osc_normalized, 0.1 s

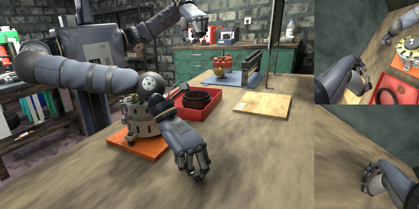R 730 -65 16, 0 1 -100, 100 4 0, 31, tips 15 24 124, 24 70 125, 6 70 125, -10 40 66, -22 39 59. L 513 184 274, 1 0 -100, -97 25 -1, 7, tips 18 -32 107, 18 -63 108, 6 -43 74, -10 -40 66, -21 -39 60. Camera 1002 -344 345, -75 55 -37, 62 78 -9

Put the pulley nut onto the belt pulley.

[0.000, 0.000, 0.000, 0.000, 0.000, 0.000, 0.55, 0.001, 0.006, 0.000, 0.000, 0.000, 0.000, 0.000, -0.006, 0.000, 0.000, 0.000, 0.000, 0.000, 0.000, 0.000, 0.000, 0.000, 0.000, 0.000, 0.000, 0.000, 0.87, 0.000, 0.000, 0.000, 0.000, 0.000, 0.000, 0.000, 0.000, 0.000, 0.000, 0.000, 0.000, 0.000, 0.000, 0.000]
